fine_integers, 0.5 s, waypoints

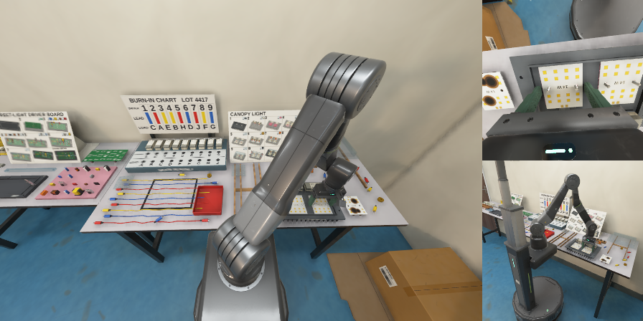R 296 -368 48, 0 0 -100, 0 100 0, 86. Base. Head 0 45. Camera -88 -2 709, 71 0 -71, 0 -100 0
29619,-36825,4788,-3,-31385,-14,8551,0,0,0,-12,7840

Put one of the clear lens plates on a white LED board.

32619,-31926,10327,-3,-31391,4,8550,3,2,4,-16,7840
